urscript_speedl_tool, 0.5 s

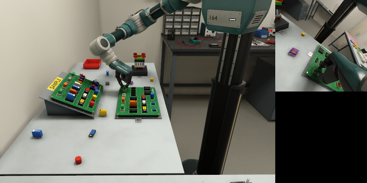R -59 412 918, 1 100 0, 100 -1 -2, 1, tips 16 35 124, 16 56 126, 6 45 62, -10 43 56, -22 42 51. Base. Camera 456, 0 44 90, 100 -1 0

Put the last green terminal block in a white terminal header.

speedl(in_tool([0.002, 0.002, 0.039, 0.00, 0.00, 0.00]), a=5)
rq_move(255)
set_thumb([0.010, 0.066, -0.049])
set_index([0.018, -0.062, -0.058])
set_middle([0.000, 0.000, 0.001])
set_ring([0.000, 0.000, 0.000])
set_little([-0.001, 0.000, 0.000])
set_base([0.000, 0.000, 0.000])
